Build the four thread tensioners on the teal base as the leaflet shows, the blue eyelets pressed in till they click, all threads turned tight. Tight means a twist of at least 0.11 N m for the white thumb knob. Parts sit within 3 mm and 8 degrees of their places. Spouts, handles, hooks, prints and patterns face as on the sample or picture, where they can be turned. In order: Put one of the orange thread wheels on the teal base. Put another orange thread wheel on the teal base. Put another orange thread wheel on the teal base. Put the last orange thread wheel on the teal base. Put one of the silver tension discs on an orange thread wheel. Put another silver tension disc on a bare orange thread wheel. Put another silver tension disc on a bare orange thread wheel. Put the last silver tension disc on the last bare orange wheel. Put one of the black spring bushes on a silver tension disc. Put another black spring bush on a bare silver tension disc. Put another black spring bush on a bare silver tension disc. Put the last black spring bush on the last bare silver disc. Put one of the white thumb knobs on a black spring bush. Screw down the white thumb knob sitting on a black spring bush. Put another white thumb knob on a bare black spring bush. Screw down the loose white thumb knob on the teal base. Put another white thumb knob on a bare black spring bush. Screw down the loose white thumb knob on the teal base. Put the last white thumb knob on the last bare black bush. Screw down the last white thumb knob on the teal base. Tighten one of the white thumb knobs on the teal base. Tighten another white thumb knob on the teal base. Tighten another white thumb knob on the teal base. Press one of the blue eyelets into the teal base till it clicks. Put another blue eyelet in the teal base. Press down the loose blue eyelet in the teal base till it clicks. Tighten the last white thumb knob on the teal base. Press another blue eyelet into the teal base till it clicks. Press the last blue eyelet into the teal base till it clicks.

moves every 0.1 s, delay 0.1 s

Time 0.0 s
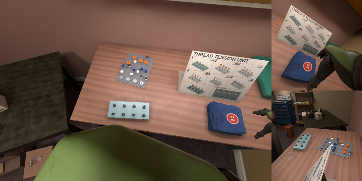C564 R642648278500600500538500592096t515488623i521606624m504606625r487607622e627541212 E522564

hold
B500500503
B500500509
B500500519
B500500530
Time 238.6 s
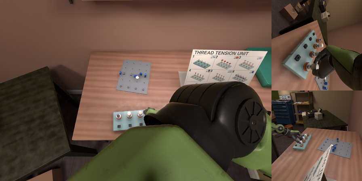C562 R526677307502581558400500504017t515531624i523564626m506563625r490540559e599597245 E460562

R499499502490512501500t503522493i499487496r500501498
R499499502489513502500t503523492m500489495r500501498
R499499503490514502500t504526490i498485495m500487494
R499499503490514502500r500501499
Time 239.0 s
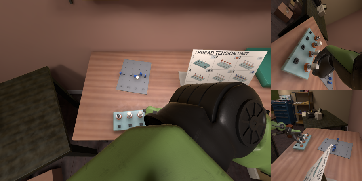C562 R526677307509589545402500521016t514531624i525563625m506562625r490542557e598599247 E460562

R499499502491514503500t505526490r500502499
R499500502491515504500
R499499503491515504500
R500499503491515504500t507527489
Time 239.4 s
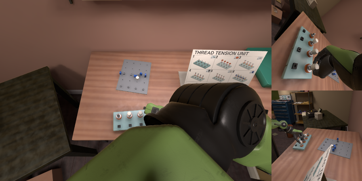C562 R526677308513595529409500542016t512531624i525562625m507562624r490544555e598600249 E460562

R500499503492515505500
R500499503492515505500
R500499503492515505500t509527489
R501500503493514506500
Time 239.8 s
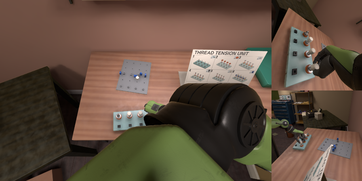C562 R526677308512598516419500558015t512531624i525562625m507562624r490544555e598601251 E460562

R501499503493514507500
R501499502493515508500
R501500502493515508500t511526489i496486494
R501500502493514509500
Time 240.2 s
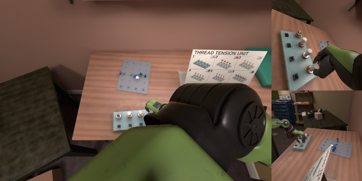C562 R526677308502600502435500576015t511532624i526562625m507562624r490544555e599599255 E460562

R502500502493513510500
R502500502493512511500t513527490i496486495m499488496
R502500502493511512500
R502501502493510513500
